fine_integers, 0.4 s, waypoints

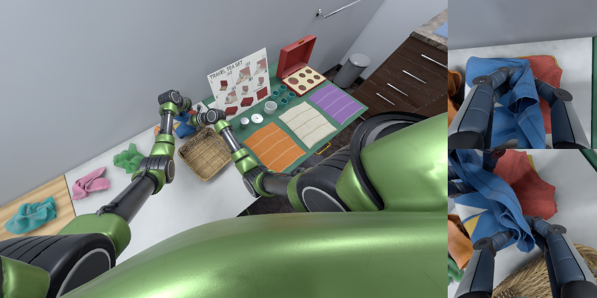R 641 7 852, 44 19 -88, -14 -95 -28, 0, tips 0 -11 145, 12 5 147, -12 4 147. L 752 55 852, 36 16 -92, 20 -98 -9, 1, tips 0 8 143, 12 -10 145, -12 -11 145. Base. Camera 94 -17 1602, 42 -12 -90, -27 -96 0
64101,724,85196,-28141,2865,-6384,0,0,-1100,14536,1151,487,14664,-1152,420,14747,75165,5508,85205,-29461,-2667,-5702,126,0,802,14256,1151,-960,14516,-1152,-1107,14515,0,0,0

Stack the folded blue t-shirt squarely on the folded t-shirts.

64377,426,84789,-27610,2808,-5823,54,0,1870,12768,1151,-1775,13375,-1151,-2027,13352,75454,5205,84867,-28947,-2572,-5314,0,0,-1227,13021,1152,828,13698,-1151,761,13633,-19,-10,0
